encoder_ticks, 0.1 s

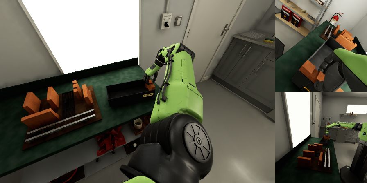R joints -60 101 38 83 55, 307 -646 113, 0 1 -100, 58 82 0, 20, tips 16 30 124, 21 66 125, 4 64 125, -13 62 122. Torso joints 702. Base. Head -60 45. Camera 91 -71 621, 35 -62 -70, -87 -49 0
1365,3202,2475,2991,2672,20,16,30,124,21,66,125,4,64,125,-13,62,122,702,0,0,2048,1361,2557

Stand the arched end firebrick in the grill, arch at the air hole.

1364,3202,2473,2991,2672,22,16,29,124,21,68,125,4,66,125,-13,64,122,703,0,0,2048,1361,2557
